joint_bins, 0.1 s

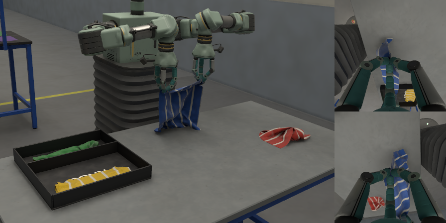R joints 96 33 -82 113 -123 122 84, 436 -121 214, 0 0 -100, -71 70 0, 2, tips 0 -8 147, 7 6 146, -9 5 147. L joints 102 24 -86 108 -116 117 73, 436 68 232, -1 0 -100, 89 46 0, 1, tips 0 7 146, 7 -7 146, -7 -6 147. Torso joints 395. Base. Camera 1636 -984 655, -76 56 -34, 58 81 4

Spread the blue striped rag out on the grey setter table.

126 127 126 124 126 125 126 54 128 128 128 128 128 128 128 128 128 126 128 126 124 127 126 125 54 128 128 128 128 128 128 128 128 128 128 128 128 128
